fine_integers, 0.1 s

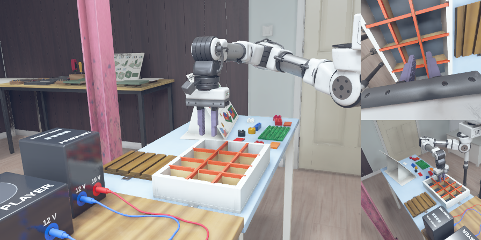R 559 224 142, 0 0 -100, 97 25 0, 24. Base. Camera 51 938 385, 63 -74 -23, -77 -64 -4
55891,22351,14218,-19293,-24777,-57,2422,0,0,0

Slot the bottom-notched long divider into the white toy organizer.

55893,22353,18618,-19296,-24768,-19,2422,-3,-17,-1
